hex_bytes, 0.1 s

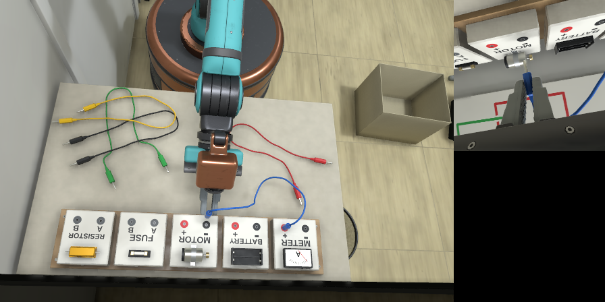R 45 675 141, -3 48 -88, 100 3 -2, 11. Camera 789, 11 92 36, 99 -12 0

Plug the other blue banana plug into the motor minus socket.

80D803813800800800FEE
